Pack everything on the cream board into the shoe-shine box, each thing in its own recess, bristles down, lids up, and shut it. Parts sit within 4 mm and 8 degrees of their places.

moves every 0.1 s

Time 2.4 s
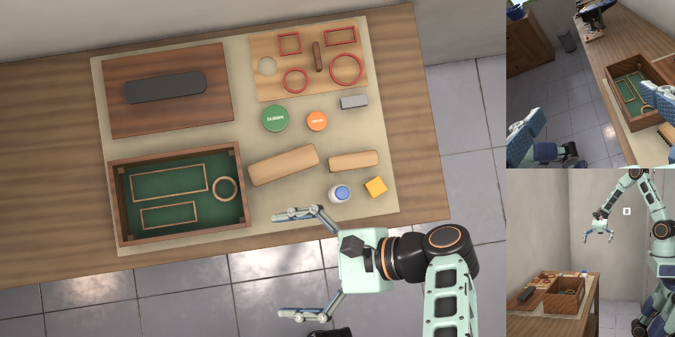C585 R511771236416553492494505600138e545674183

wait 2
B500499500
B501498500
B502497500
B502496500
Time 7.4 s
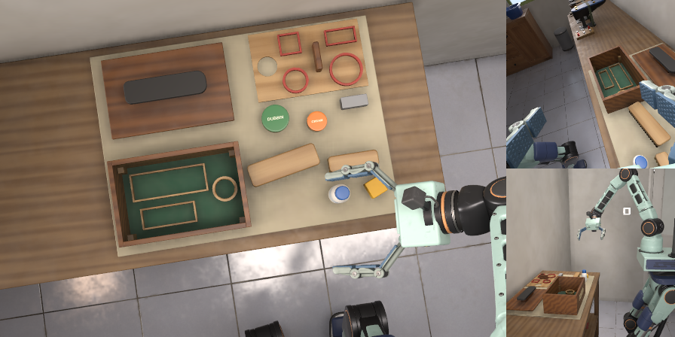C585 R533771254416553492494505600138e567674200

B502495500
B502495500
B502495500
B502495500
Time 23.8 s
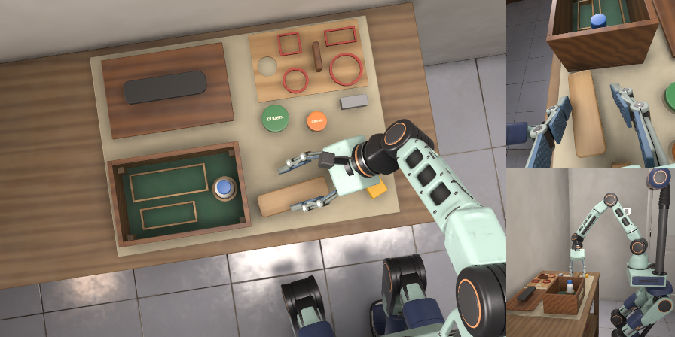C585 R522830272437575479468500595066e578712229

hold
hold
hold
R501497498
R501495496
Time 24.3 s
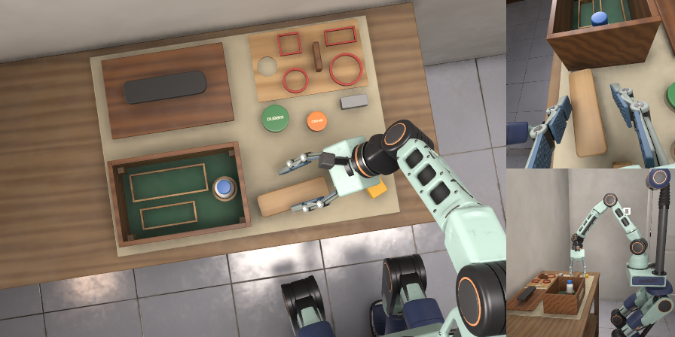C585 R522830271437575479468500595066e578712229

R503496492500501500500
R503498489
R502502492501501500500
R501506497
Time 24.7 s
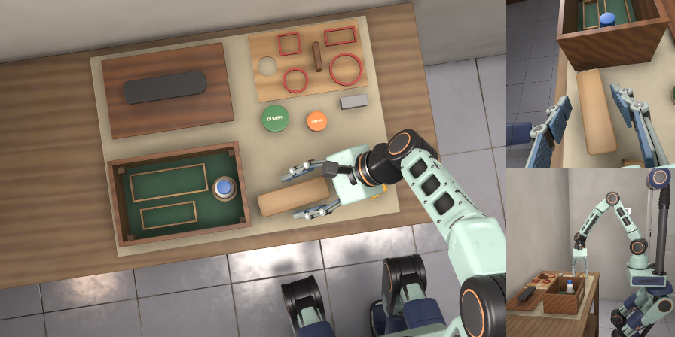C585 R523830268437575480469499595066e579710226

hold
hold
R500500500
hold
R500501500
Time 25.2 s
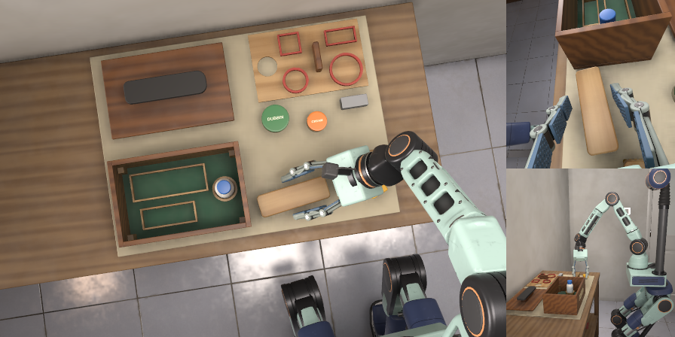C585 R523831267437575480469499595066e579711227

R500506500499501500500
R500511500
R500514500500501500500
R500513500
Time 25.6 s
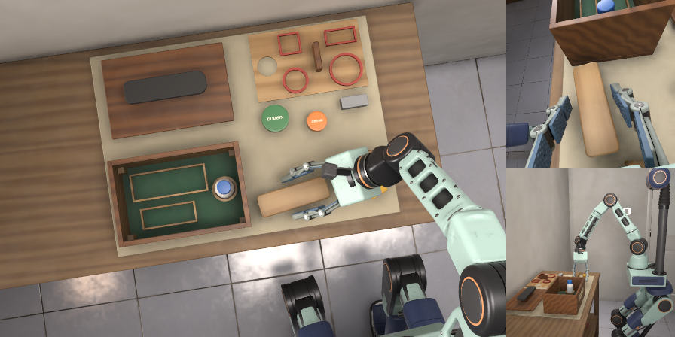C585 R523836267437575480471500596066e579713230

R500510500
R500507500
hold
R500501500
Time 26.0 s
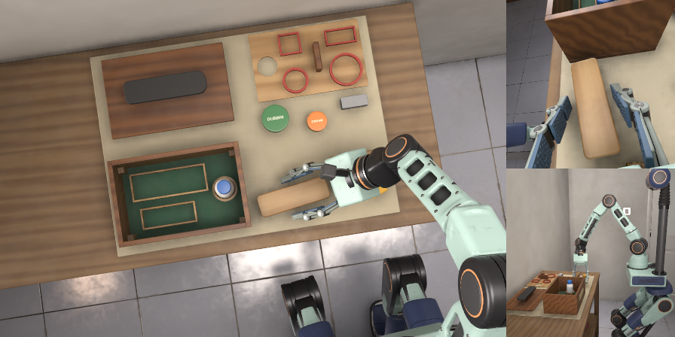C585 R523838267437575481471500596066e580714232

R500500500500500500460
R500500500500500500460
R500501500500500500460
R500501500500500500460
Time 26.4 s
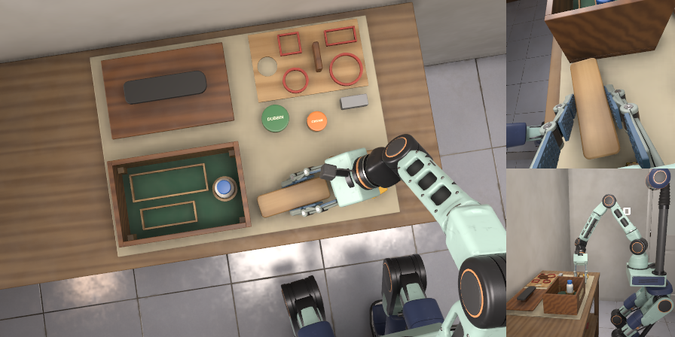C585 R523838267437575481471500596047e580714232

R500501500500500500490
R500501500500500500490
R500501500500500500490
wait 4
R500495500
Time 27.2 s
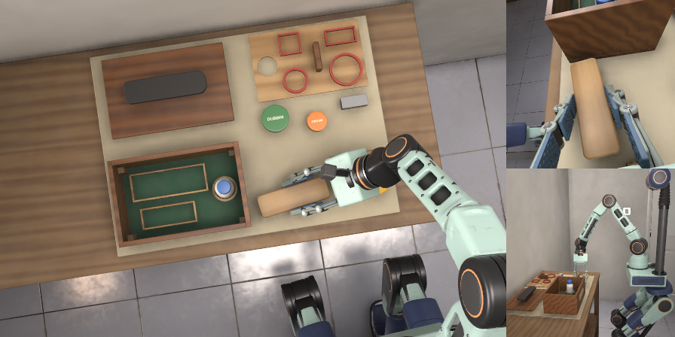C585 R523838267437575481471500596047e580714232

R500488500
R500476500
R500466500
R500457500
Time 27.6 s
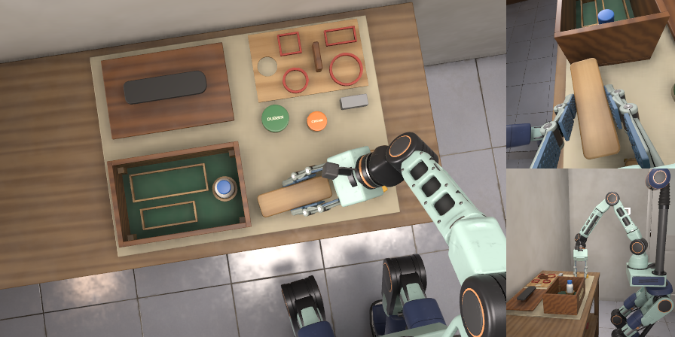C585 R523828267437575481471500596047e578709225

R498453500
R492455501
R483461502500500500500
R468476502501502501500
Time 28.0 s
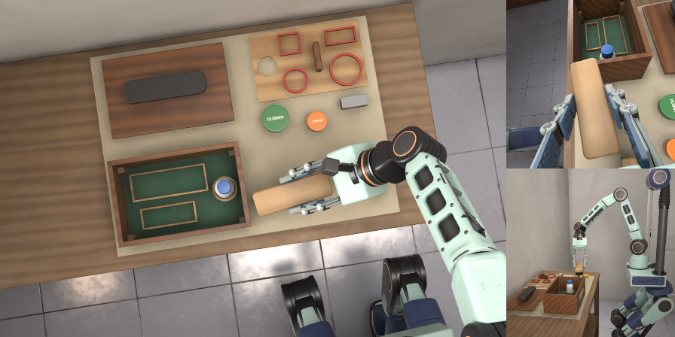C585 R519809268437576481471500596047e576703212

R455489503502503501500
R448496504502504501500
R448499504503504501500
R450501504504504502500
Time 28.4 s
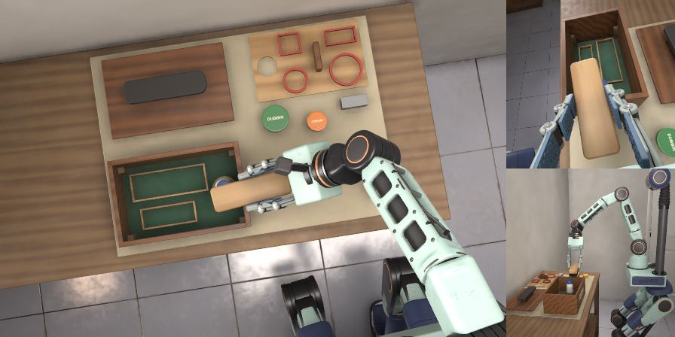C585 R498806269436575486476497597047e571703212

R449502504504504502500
R449503504503504501500
R451504504503504501500
R449507504503504501500
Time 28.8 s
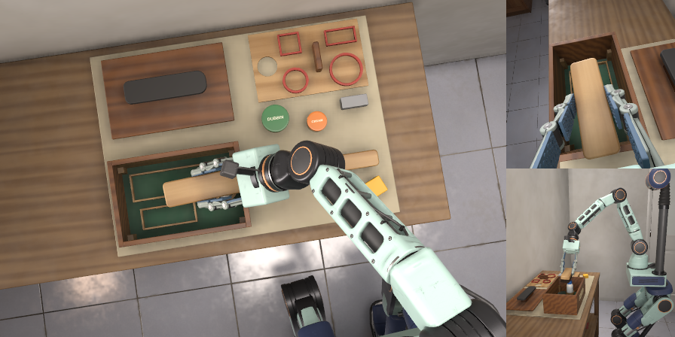C585 R476807270434575493481492598047e564706216

R451511504503504501500
R464523503
R479534502502502501500
R491538502
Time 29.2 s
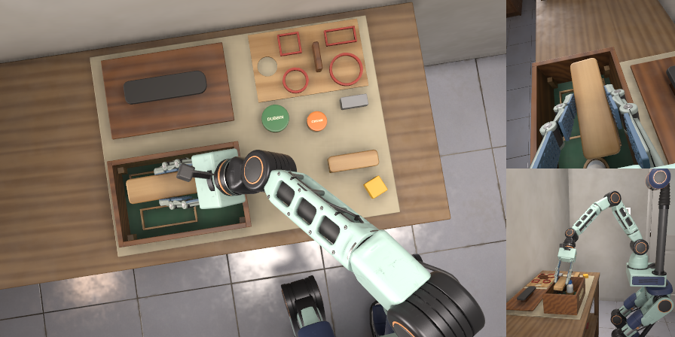C585 R459817271433575497484489598047e556712225

R499537501e500517526
R502528500e502514521
R501517500
R501507500
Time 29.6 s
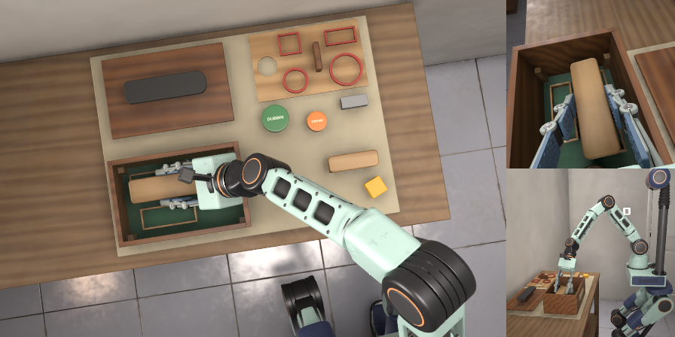C585 R459829271433574498485489598047e556717233

R501503500
hold
hold
R499501503
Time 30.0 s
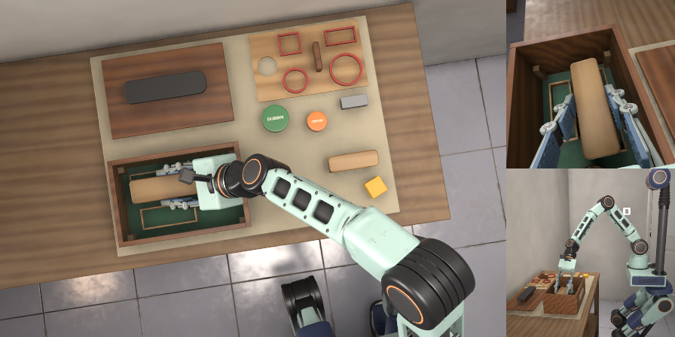C585 R459830272433574498485489598047e556718234

R499503506
R499504505
R500504502
R500505500
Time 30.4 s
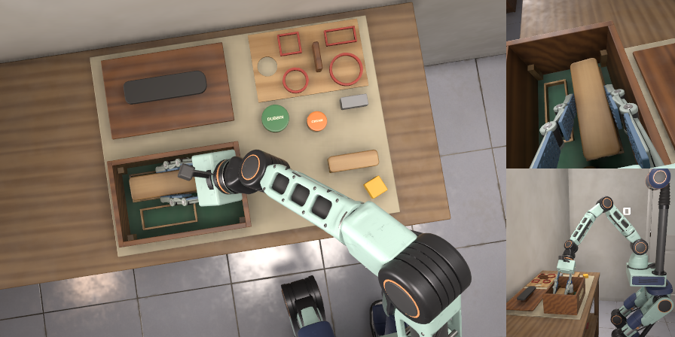C585 R458831273433574498485489598047e556719235

R500506500
R500506500
R500506500
R500506500
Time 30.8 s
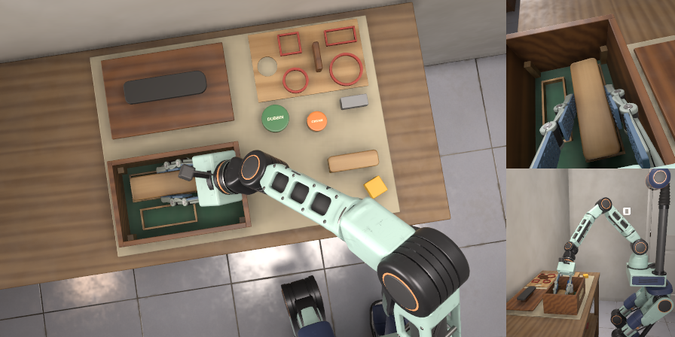C585 R458834273433574498485489598047e556721237

R500504500
hold
hold
R500501499500500499510
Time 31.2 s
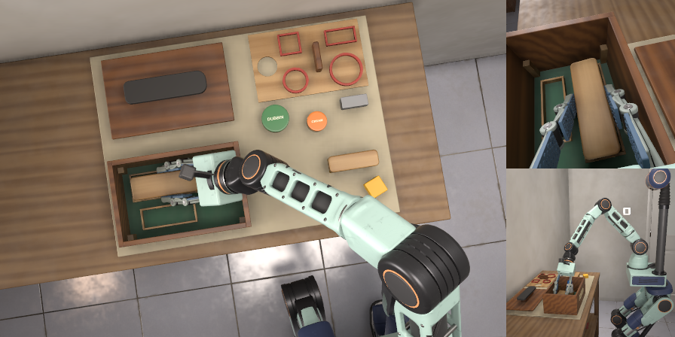C585 R458835273433574498485489598047e556721238

R500501499500500499506
hold
hold
hold
hold
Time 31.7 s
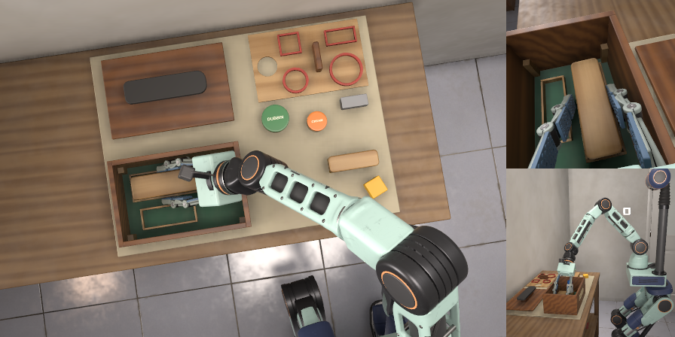C585 R458835273433575498485489598053e555721238

R500494500
R500487501
R500477501
R502468501
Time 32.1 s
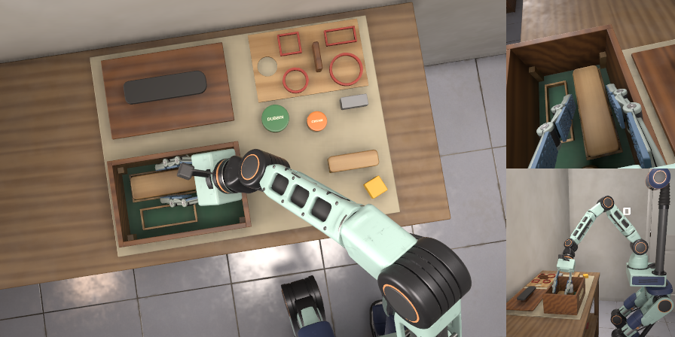C585 R458827273433575498485489598053e555718234

R508462504499505501500
R516463510498511502500
R524470515498515502500
R529479518498516503523
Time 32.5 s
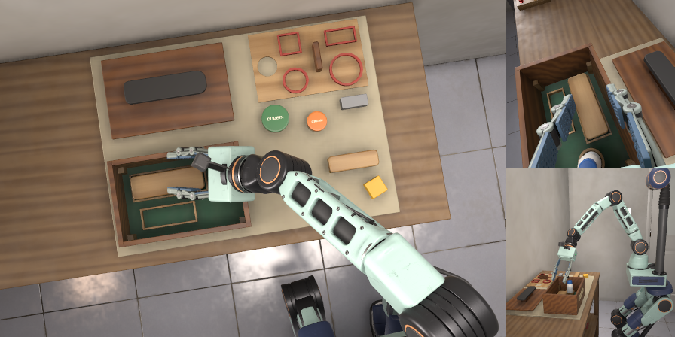C585 R466813278432573508503491600053e560709222

R532487521498517503500
R535492522498517503500
R534496520499517503500
R535499521499517503500
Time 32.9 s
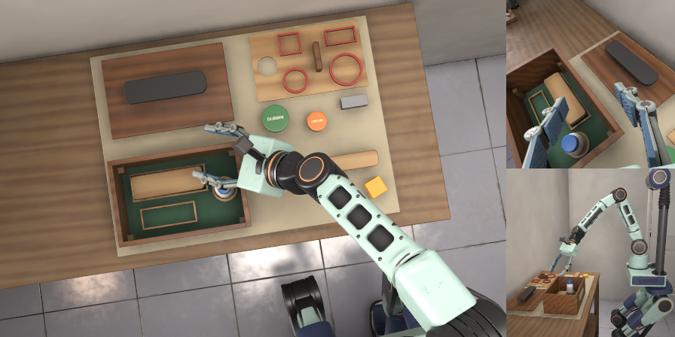C585 R482810287433570525529494595076e567705216

R535502521499517503500
R534504521499517503500
R534506521500517503500
R533508521500517503500
